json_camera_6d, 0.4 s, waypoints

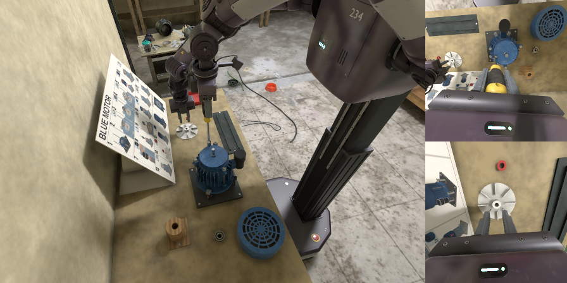R -136 -106 1080, 3 66 75, 97 -20 13, 26. L -13 -99 688, 4 67 74, 8 73 -67, 33. Base. Camera 821, -3 -66 -75
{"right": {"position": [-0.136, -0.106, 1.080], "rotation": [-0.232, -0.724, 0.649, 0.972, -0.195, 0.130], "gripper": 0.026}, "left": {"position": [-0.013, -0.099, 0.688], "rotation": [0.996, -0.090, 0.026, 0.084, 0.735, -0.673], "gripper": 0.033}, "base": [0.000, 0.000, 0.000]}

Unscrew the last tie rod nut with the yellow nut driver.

{"right": {"position": [-0.136, -0.106, 1.081], "rotation": [-0.232, -0.725, 0.649, 0.972, -0.195, 0.130], "gripper": 0.026}, "left": {"position": [0.000, -0.110, 0.697], "rotation": [0.655, 0.547, -0.521, -0.755, 0.500, -0.425], "gripper": 0.000}, "base": [0.000, 0.000, 0.000]}
